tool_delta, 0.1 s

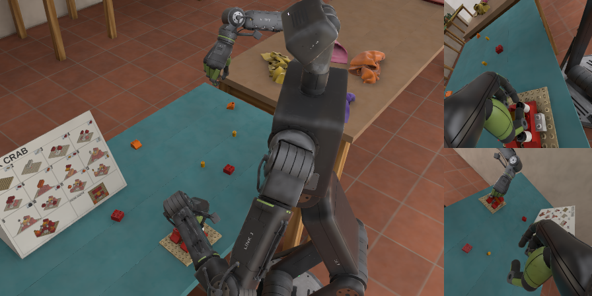R 22 828 1305, 0 100 1, -49 1 -87, 14, tips 17 26 106, 17 67 108, 7 43 74, -10 40 66, -21 39 59. L -30 1098 894, 2 100 -1, -37 0 -93, 4, tips 18 -33 106, 19 -58 108, 7 -45 63, -10 -43 56, -22 -42 51. Base. Camera 1164, 2 65 76, 100 -4 0

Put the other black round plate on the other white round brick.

R500500500500500500501t500500500i500500500m500500500r500501499l500500500 L499500501500500500497t500497498i501505498m500500500r500501500l500500500 B500500500
